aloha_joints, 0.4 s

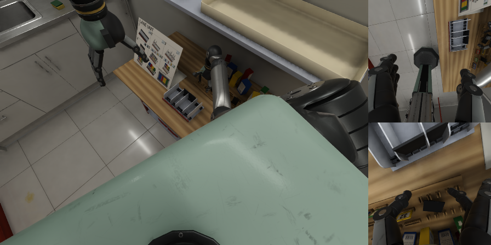R joints 22 6 34 75 -16 -98 -12, 544 -445 99, 3 9 -100, 100 -9 2, 76, tips 0 -48 145, 23 102 130, 0 46 147, -23 102 129. L joints 130 3 -110 92 -71 39 -91, 485 -39 503, 0 0 -100, 0 -100 0, 126, tips 0 76 145, 23 -74 147, 0 -74 147, -23 -74 147. Torso joints 917. Base. Head -31 66. Camera 107 -33 820, 35 -21 -91, -52 -86 0
[2.275, 0.053, -1.918, 1.614, -1.235, 0.688, -1.587, 1.00, 0.000, 0.076, 0.145, 0.023, -0.074, 0.147, 0.000, -0.074, 0.147, -0.023, -0.074, 0.147, 0.384, 0.098, 0.586, 1.307, -0.279, -1.709, -0.211, 0.60, 0.000, -0.048, 0.145, 0.023, 0.102, 0.130, 0.000, 0.046, 0.147, -0.023, 0.102, 0.129, 0.917, 0.000, 0.000, 0.000, -0.543, 1.151]

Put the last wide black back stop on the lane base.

[2.275, 0.055, -1.918, 1.616, -1.235, 0.688, -1.587, 1.00, 0.000, 0.076, 0.145, 0.023, -0.074, 0.147, 0.000, -0.074, 0.147, -0.023, -0.074, 0.147, 0.524, 0.261, 0.763, 0.950, -0.247, -1.609, -0.275, 0.62, 0.000, -0.049, 0.145, 0.023, 0.103, 0.129, 0.000, 0.047, 0.146, -0.023, 0.102, 0.129, 0.917, 0.000, 0.000, 0.000, -0.542, 1.150]
